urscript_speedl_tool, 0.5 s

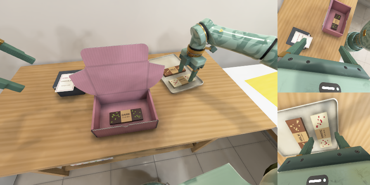R 240 404 448, 1 100 0, 41 -1 -91, 70. L -321 216 250, 55 82 18, 30 1 -95, 110. Base. Camera 464, 0 78 63, 100 0 0

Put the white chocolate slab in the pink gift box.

speedl(in_tool([0.000, -0.003, 0.070, 0.00, 0.00, 0.04]), a=5) # right
rq_move(92) # right
speedl(in_tool([0.000, 0.000, 0.000, 0.00, 0.00, 0.00]), a=5) # left
rq_move(0) # left
set_base([0.000, 0.000, 0.000])
